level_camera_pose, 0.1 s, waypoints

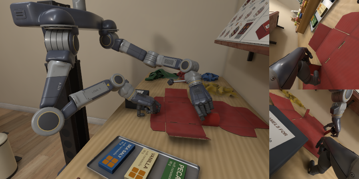R 74 372 648, 24 97 -1, 97 -24 -4, 31, tips 16 15 107, 16 79 108, 6 44 74, -10 40 66, -21 39 60. L 290 335 568, 36 93 -9, 24 0 97, 30, tips 16 -16 107, 16 -79 108, 6 -44 74, -10 -40 66, -22 -39 60. Base. Camera 378, 0 34 94, 100 1 0
R518593412524597499597476496031t500500500i500500500m500500500r500500500l500500500 L573584392536593491524500597030t500500500i500500500m500500500r500500500l500500500 B500500500

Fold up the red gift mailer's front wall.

Rm500500501 L572582392536593493519500598030 B501500500
